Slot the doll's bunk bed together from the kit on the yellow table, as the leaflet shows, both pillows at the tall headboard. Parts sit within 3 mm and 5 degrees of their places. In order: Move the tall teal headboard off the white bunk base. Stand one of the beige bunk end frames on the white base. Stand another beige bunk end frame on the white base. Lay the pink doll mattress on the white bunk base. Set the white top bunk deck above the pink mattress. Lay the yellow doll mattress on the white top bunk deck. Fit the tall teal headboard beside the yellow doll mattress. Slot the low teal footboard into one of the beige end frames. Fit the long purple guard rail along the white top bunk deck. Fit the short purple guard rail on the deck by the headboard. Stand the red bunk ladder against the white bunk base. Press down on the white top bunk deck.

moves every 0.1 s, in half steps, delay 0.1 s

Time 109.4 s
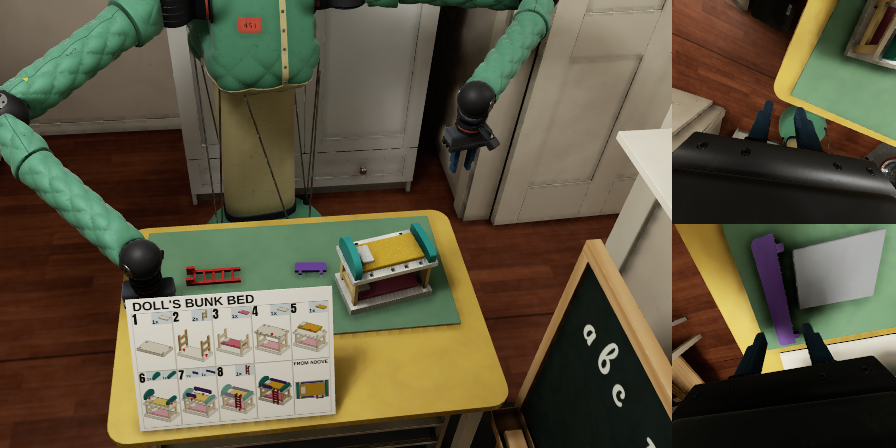C545 R412829488500600500599500514051e320741570 L596784585499600500406500467031e652714698

R498542500
R498522502
hold
R498498502
R500498502498500500466
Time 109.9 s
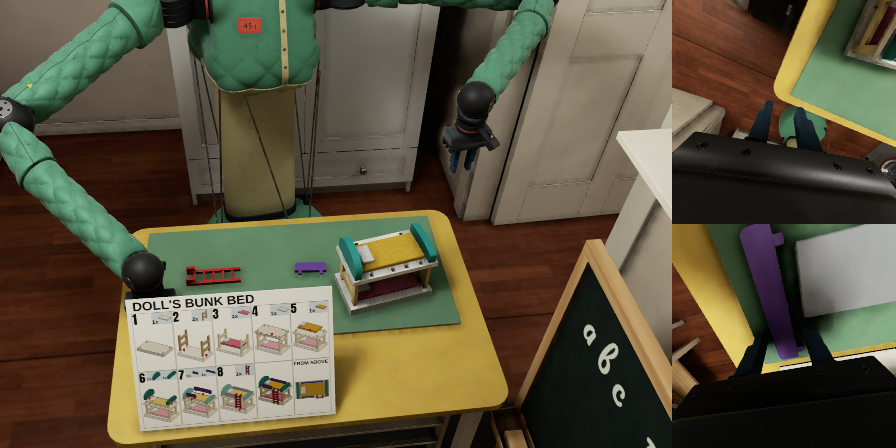C545 R412837488500600501599500514051e322744570 L596784585499600500406500467031e652714698

hold
hold
hold
hold
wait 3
R498476502 L477494493498504500500
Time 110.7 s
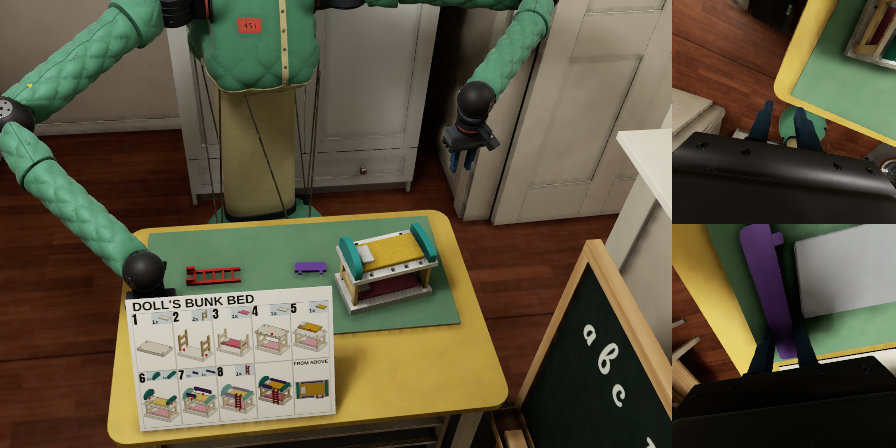C545 R412837488500600500599500514027e322744570 L596784585499600500406500467031e652714698

R501454504502504500500 L453490482498510502500
R511436511506518497500 L428486471494522503500
R525430519509532495500 L408484464489536506500
R536436528515546492500e514488486 L400480461485550506500e490492427
R545446534519556491500 L398478459481560507500e487490429
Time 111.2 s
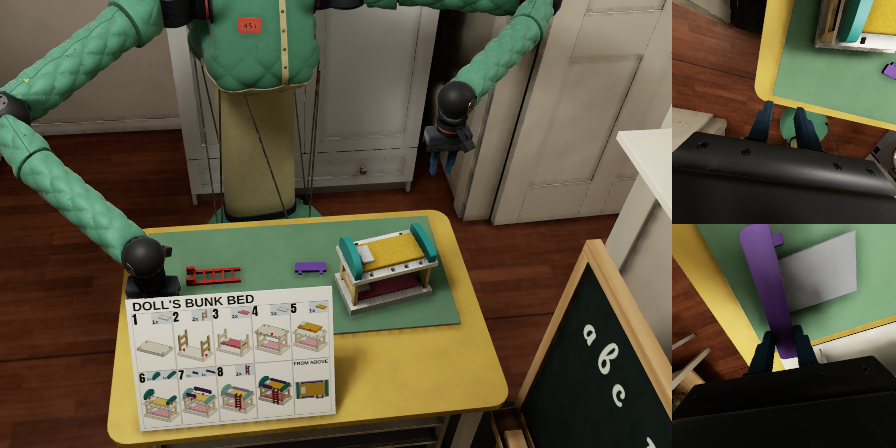C545 R416823491503600505600497497027e321741570 L579781578496600495401495487031e651713688

R549454538522560495500 L402478460478564505500
R549460538522558497500 L411480465476562503500
R553460537524558497500 L413480467476562501500
R554464539524558499500e528502482 L417482471476560499500
R554466541527558503500e528498482 L419482468473560497500
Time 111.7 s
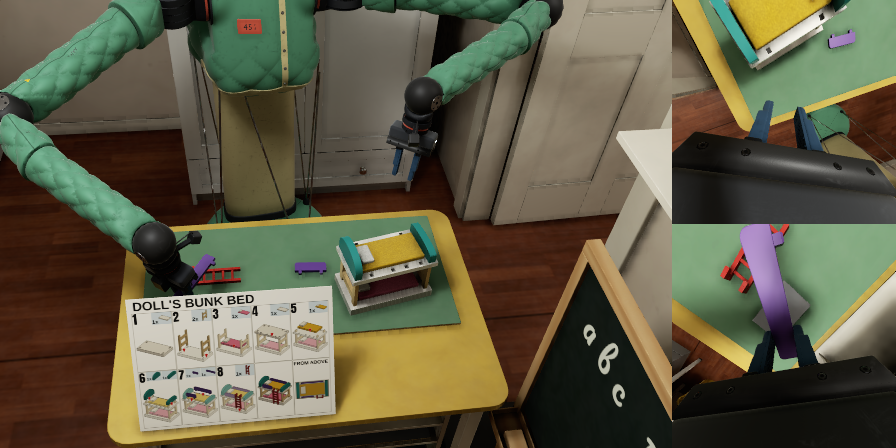C545 R429813500514597520583500445027e323740568 L554777567486597480411497545031e648712673

R552466540527558503500 L423484470471560498500
R554468539529558504500 L423484470469560496500
R556468539529554506500 L426484471469558492500e481506448
R558468541529554508500 L428484471468556490500e479498446
R556468541532554510500 L428486471468556490500
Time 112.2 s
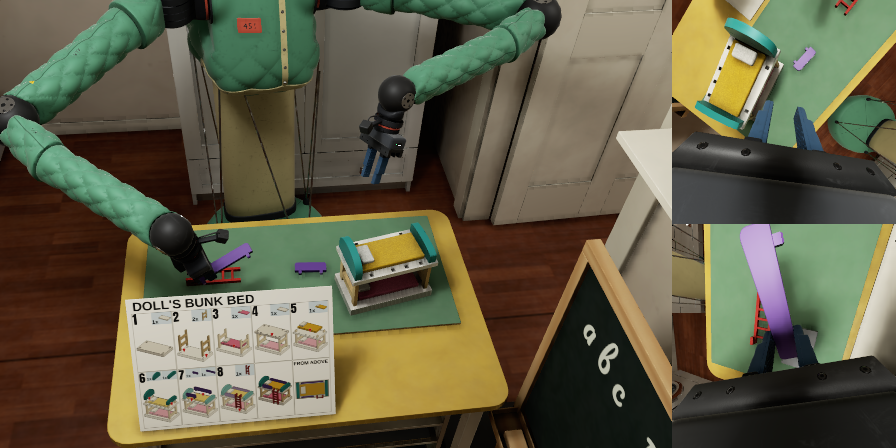C545 R444804510524591535544522413027e328740565 L534773559476591465448518584031e644712660

R556466543534552512500 L430486471468554488500
R563464546534550514500 L427488469466554486500
R565464546534550516500 L427488469464552485500e475504445
R567464548536550515500 L429490469461552483500e470500443
R571460551537548517500 L427492467461550479500e466504438
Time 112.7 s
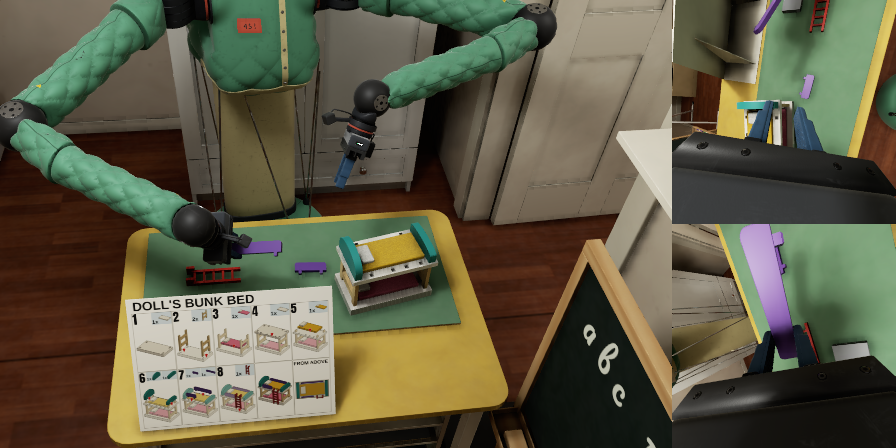C545 R461796521533581548496552415027e333740561 L515770550467582453497549587031e638712647

R576458555537546519500e543496476 L427498465461548479500e463508436
R574458553532538516500 L431504465463544481500e464512440
R567458548524528513500 L439506464469536482500e464512442
R549470536515516508500 L456516472480522488500e467516452
R534476526506508503500 L473518479489510495500
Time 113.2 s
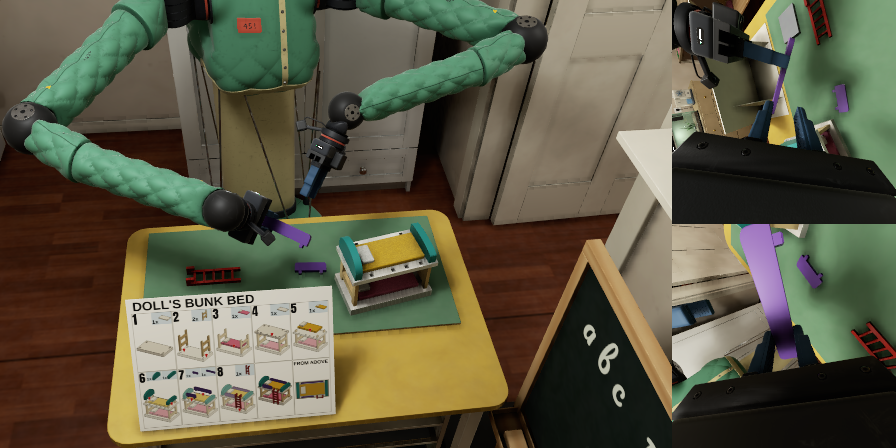C545 R479786534539572557461569439027e342737556 L497772540460572443538570561031e629713633

R516486514 L490510489
hold
hold
hold
L498498502
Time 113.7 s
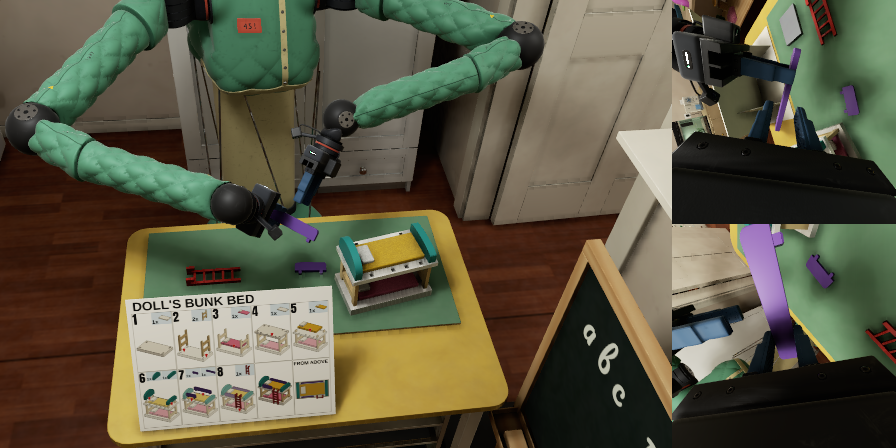C545 R482784536540571557459570441027e344737555 L495774538459570442540571558031e626715629

hold
hold
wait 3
L503498504
L505498505
hold
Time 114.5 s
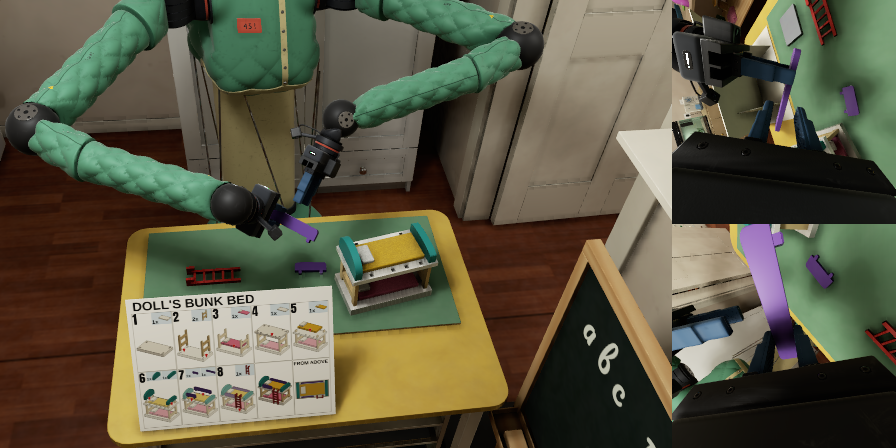C545 R482784536540571557459570441027e344737555 L495774538460570442540571558031e626715629

hold
hold
L491510493
L484524482498498500500
L481530476
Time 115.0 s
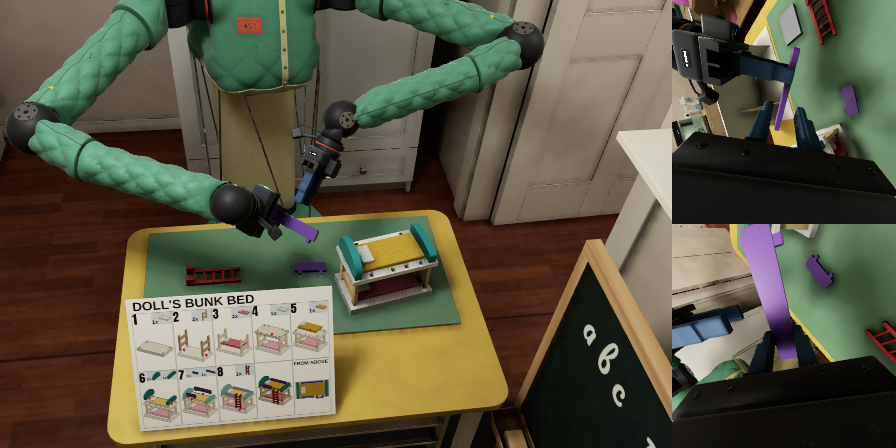C545 R482784536540571557459570441027e344737555 L494775537459570442540571558031e626716628

L480530474
L483524480498500500500
L488518487
L493506495
L498500500
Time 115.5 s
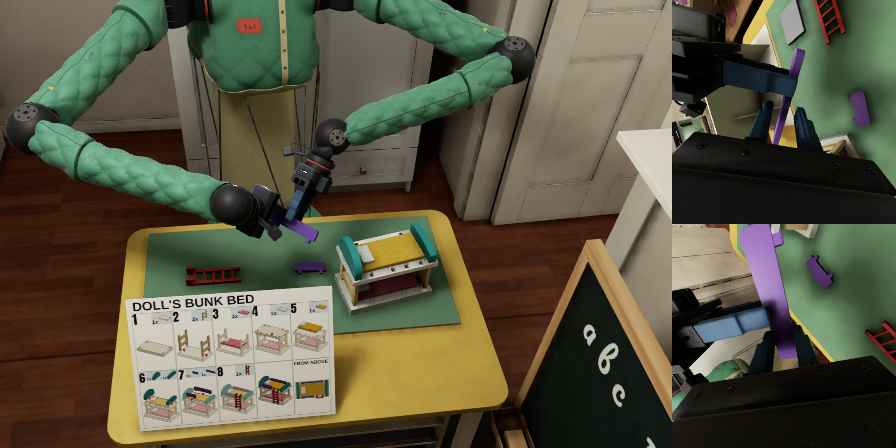C545 R482784536540571557459570441027e344737555 L490783531460570440540572557031e621722623

hold
L500498502500500500469
Le497494494
hold
hold
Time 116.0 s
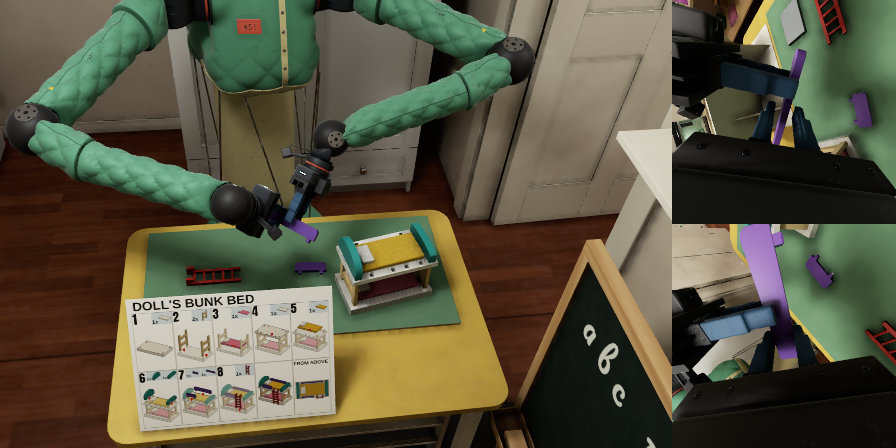C545 R482785536540571557459570441027e344737555 L489783530460569440540572557014e621722622

hold
hold
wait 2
R501498504500500500515
hold
hold
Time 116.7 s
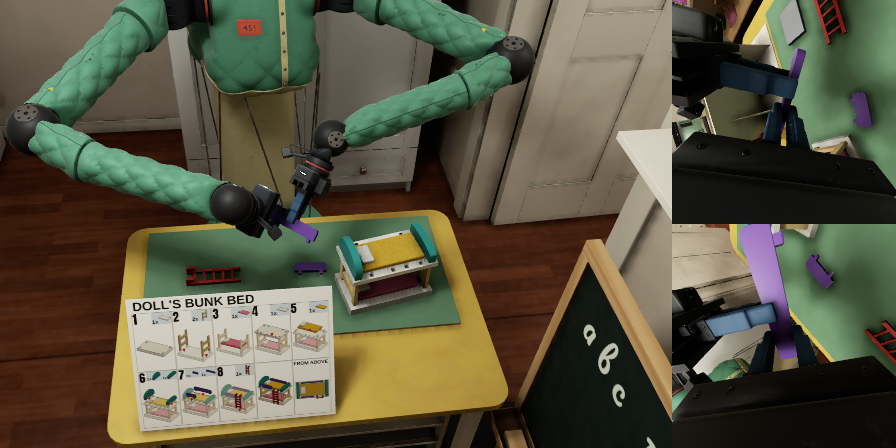C545 R482784536540571558459570441027e344737555 L489783531460570441540572557008e621721622

hold
hold
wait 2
R492482489
R480464474
R467446462
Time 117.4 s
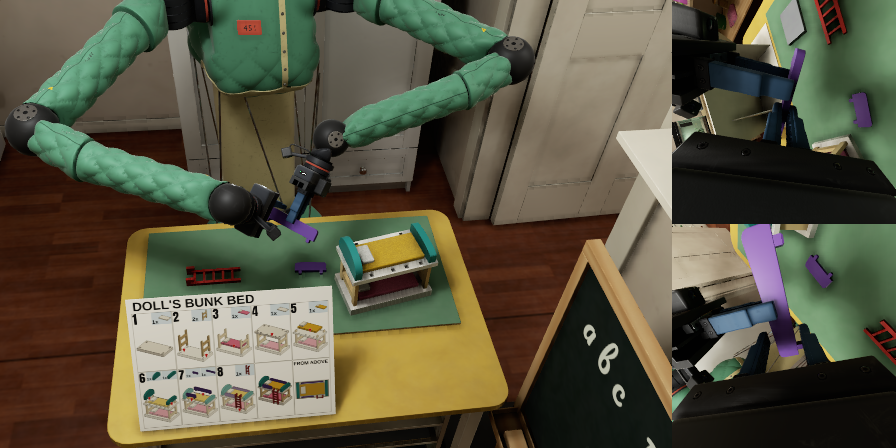C545 R481782534540571558459570441042e344737555 L489783530460570440540572557008e621721622

R452440456496500503500 L504496503
R421456464485500510500 L523488507504496499500
R394478480474500520500 L548480510512492500500
R382496495469500522500e432456535 L575476516527482503500
R381508504465500523500 L595478520539472503500e525452535
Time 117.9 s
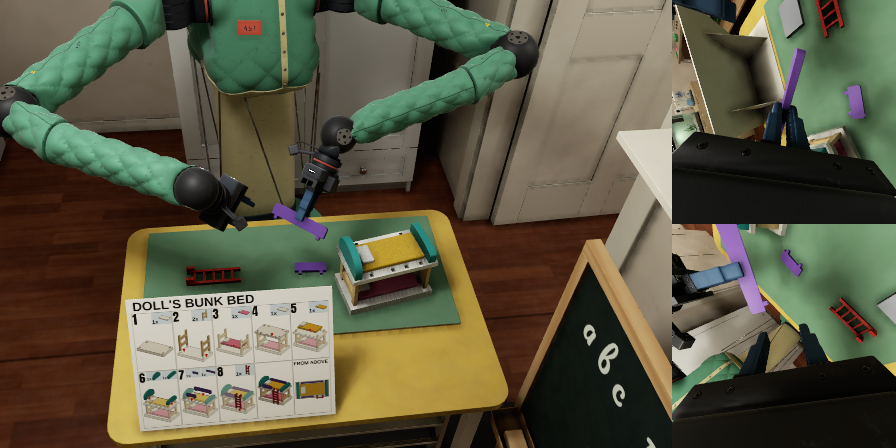C545 R461773525533581547453558433042e333728560 L496781531462573443537568563008e623719625

R380514508465500525500 L606486520549462502500e518456528
R378520510467500525500 L605494518552456499500e511464519
R380524510469500524500 L597506517552454495500e498474502
R378524510471500522500 L595512516551450491500e498478498
R381522512472498520500 L591518518547448488500e490482489
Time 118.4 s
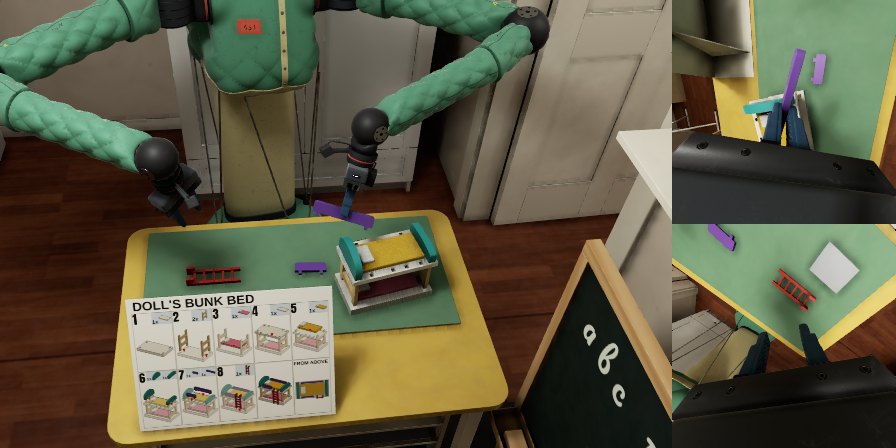C545 R428778527514597519444524421042e311720575 L523780536479593469506532594008e629708634

R387522513474498520500 L587528519544450484500
R397516514480500515500 L579542516538454483500
R415512511487500510500 L562556514530462484500
R434510507493500507500 L540556509519476489500
R456504504497500504500 L517542504507490495500
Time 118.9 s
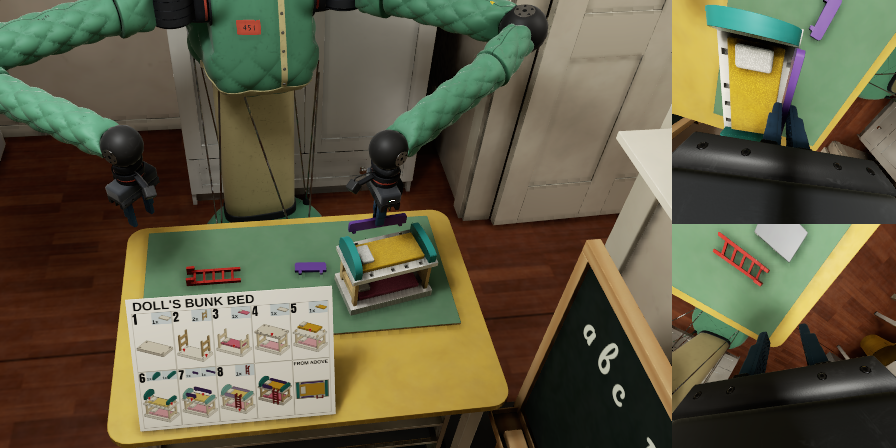C545 R400784530502600502443502418042e293720594 L542791540499600498469501595008e628706632

R478500503 L506524503
hold
hold
hold
hold
hold
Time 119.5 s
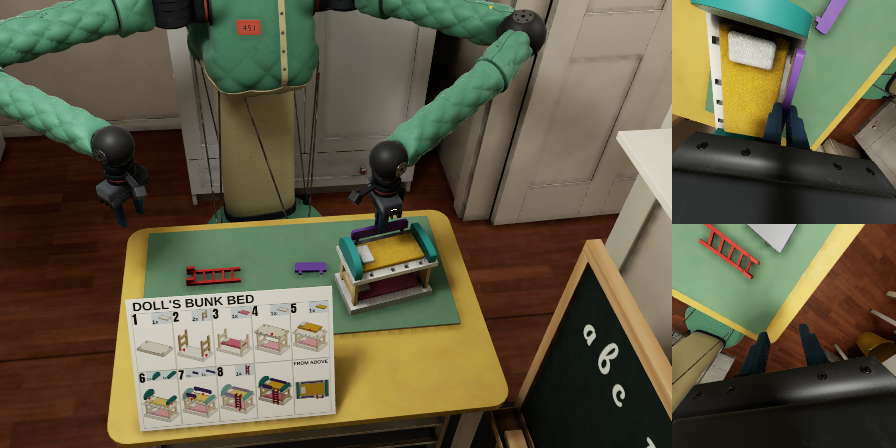C545 R396784530500600501443501418042e290720599 L543795540500600500466500594008e627708630

hold
R503496504
L502498502
R504496503
hold
R503496504
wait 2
L503502504
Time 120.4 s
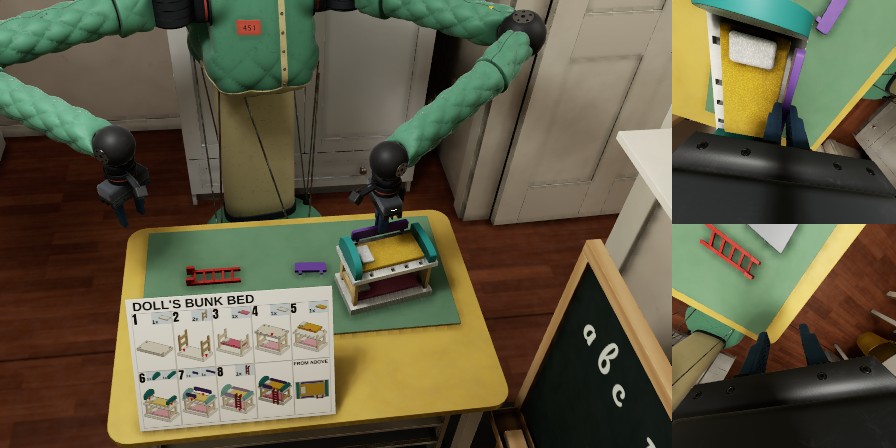C545 R396784530500600501443501418042e290720598 L543796539500600500466500594008e627708630

L503506504
L503508504500500498500
L503506504
L501506504
L501508504e492504489
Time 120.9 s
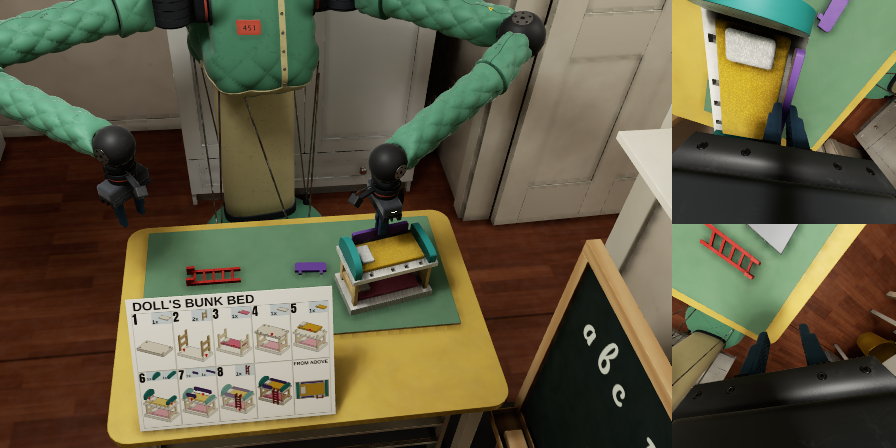C545 R396784530500600501443501418042e290720598 L544798540501600500466500594008e627709630

L501508504
L500508502
L502510502
L502508502
hold
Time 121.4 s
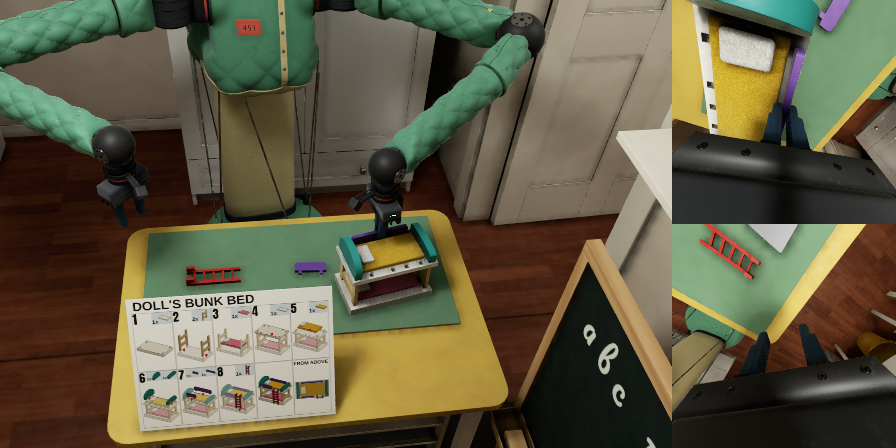C545 R396784530500600501443501418042e290720598 L544801540501600500466500594008e626710629

L501500504
hold
hold
L503500504502500500511
hold
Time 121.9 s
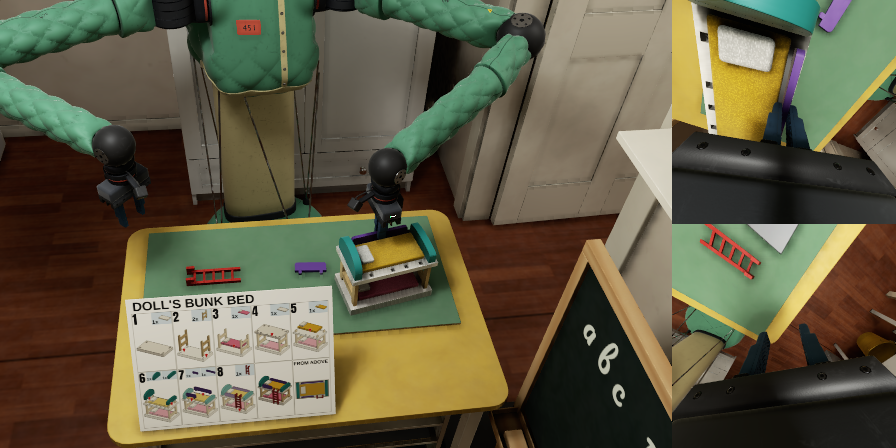C545 R396784530500600501443501418042e290720598 L544801540500600500466500594008e626710629

hold
hold
hold
hold
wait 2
L500496502
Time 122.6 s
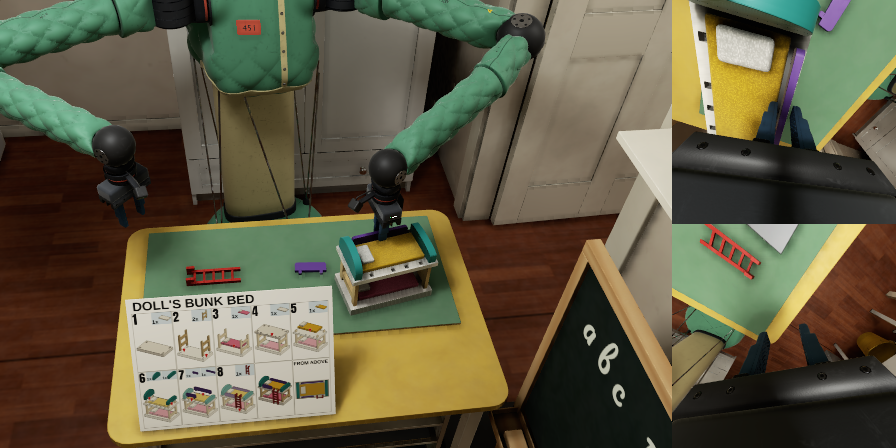C545 R396784530500600501443501418042e290721598 L544801540501600501466500594019e626710629

hold
hold
hold
L502474502
L500446502
L496416503
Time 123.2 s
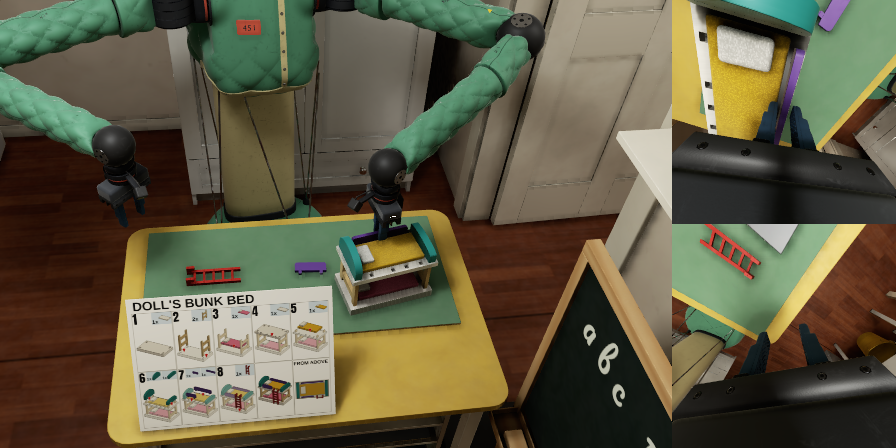C545 R396784530500600501443501418042e290720598 L544800540501600501466500594019e626709629

L486400504500502500500e491458495
L454400504500508500500e477454477
L422420504500514500531e460466455
L396458504500518500500e447486436
L385500503500520500500e438502426
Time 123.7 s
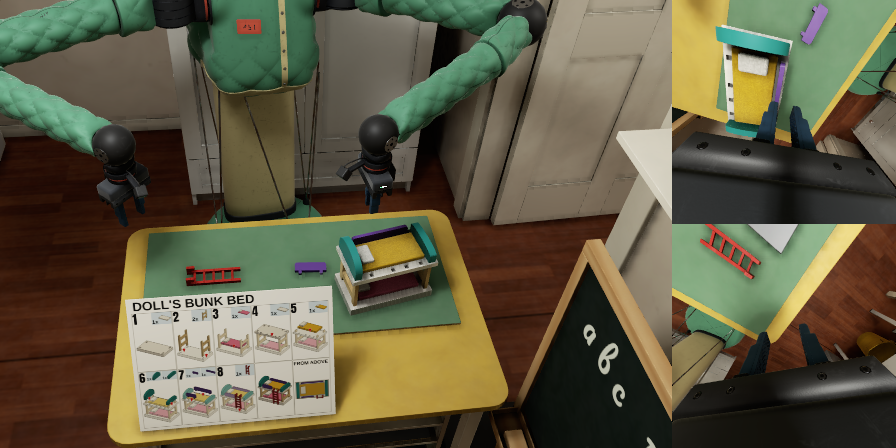C545 R396784530500600501443501418042e290720599 L534777540501600500472500596019e623698627

L392540504500520502500e435520424
L402566505500518502500
L420590506498514502500
R503494504498500500500 L438602506498512500500
L454614506500508500500e453568452
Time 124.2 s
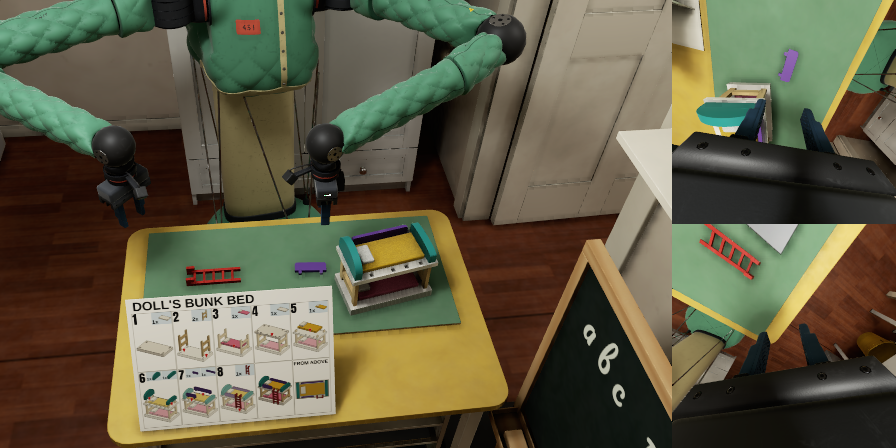C545 R396784530500600501443501418042e290720598 L505792541500600500489500599050e606707608

L468616504500506502500e463568463
L482608502498504502500
L490596503
L497576504
L500546502
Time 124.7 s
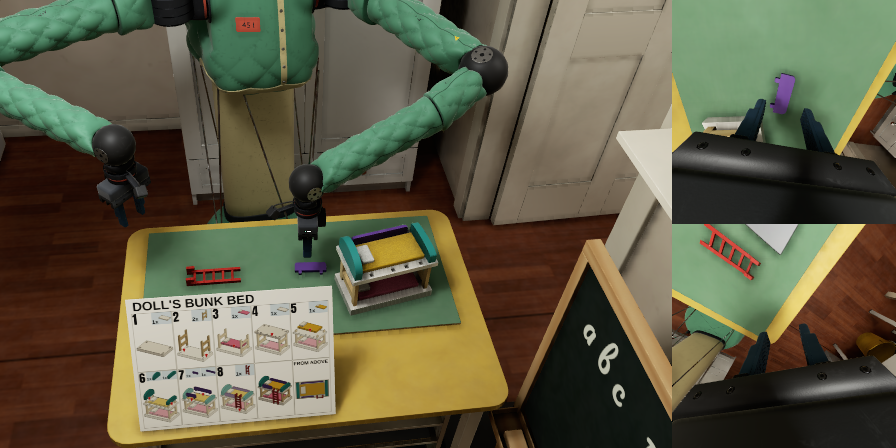C545 R396784530500600500443500418042e290719598 L498818541500600500493500600050e601719602

L500520502
hold
hold
hold
hold
L503522504500502500500
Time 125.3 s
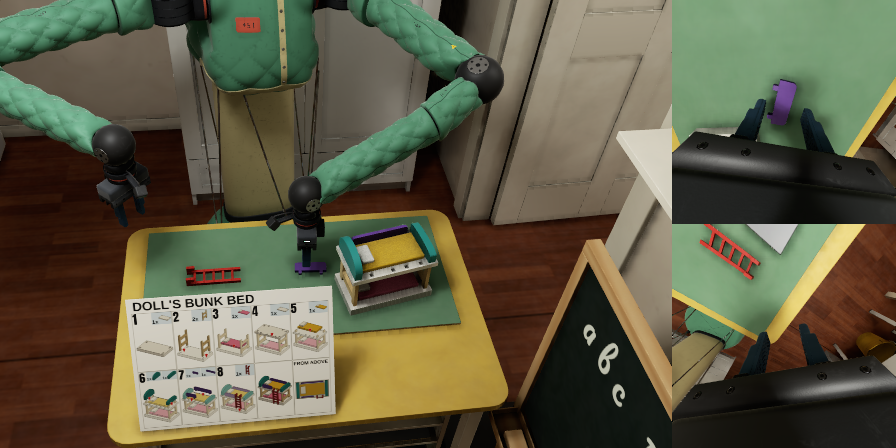C545 R396784530500600500443500418042e290719598 L498825541500600500493500600050e600724602

L503546504
L503552504
L500540502
L501524504
hold
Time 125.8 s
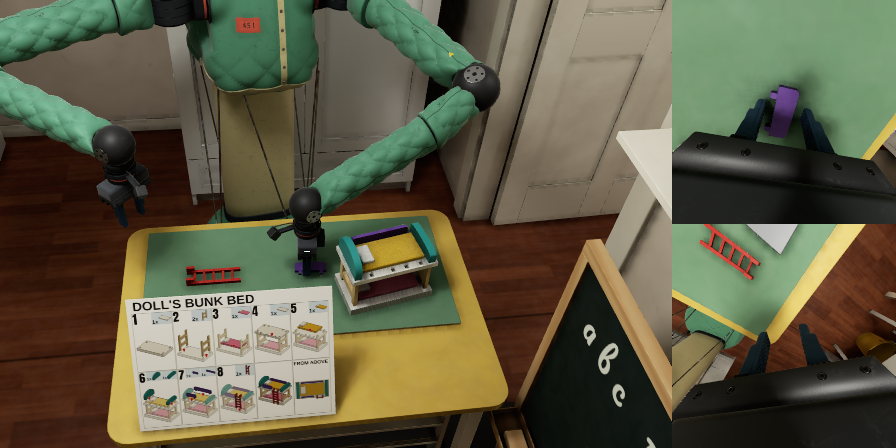C545 R396784530500600500443500418042e290719598 L498835541500600500494500600050e598730601

hold
L500496502500500500466
hold
hold
hold
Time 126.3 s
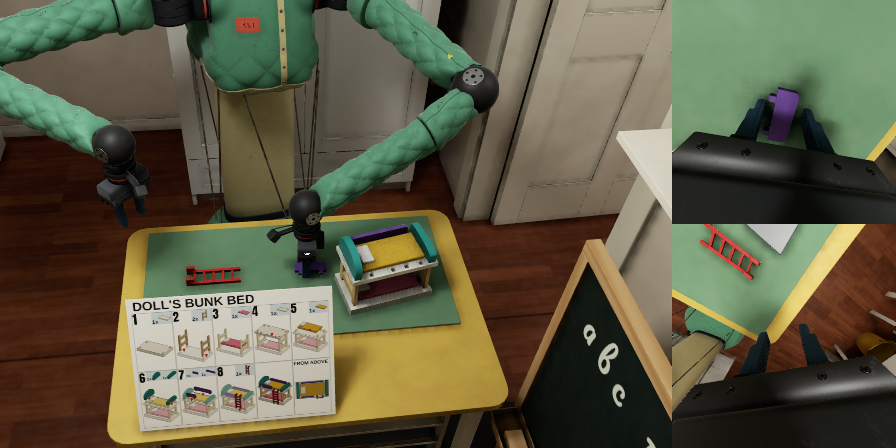C545 R396784530500600500443500418042e290719598 L498836541500600500494500600043e598730601

hold
hold
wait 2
R519494504500500500488 L502476502
R539490505502502498500 L502450502
R562484508501504496500 L502420502500498502500e504458499
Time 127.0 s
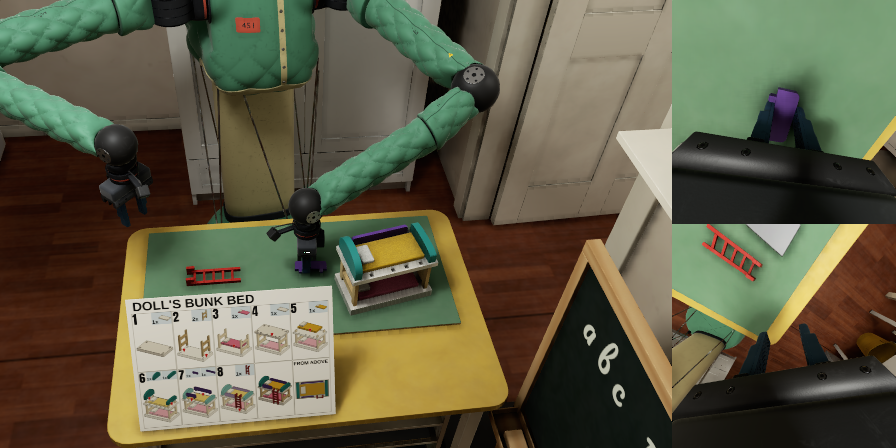C545 R399784530501600500443501418042e291719597 L498833541500600500494500600027e598730601

R578480510501508494500 L503402504500496502500e511450505
R594476512503510490500 L506384501499488504500e518450512
R602474511506514485500 L508380503499480508500e523454519
R608470512508516483500 L510376501500470514500e530458526
R607470512508516481500 L514380498500462518500e539466535
